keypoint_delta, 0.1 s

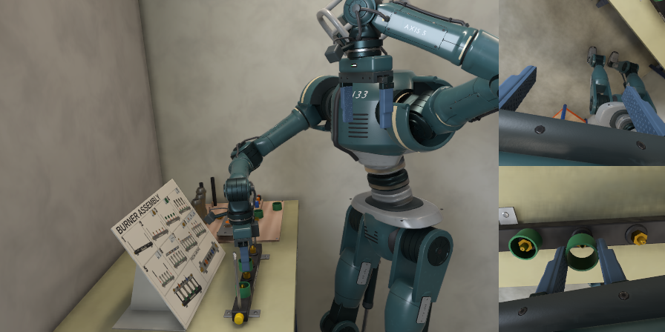R -56 541 1122, 1 100 1, -6 -1 100, 36. L 221 140 894, 0 100 -1, -39 0 92, 110. Base. Camera 615, -2 24 97, 100 8 0

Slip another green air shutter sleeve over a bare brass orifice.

R500506500498500536502500464 L500500500
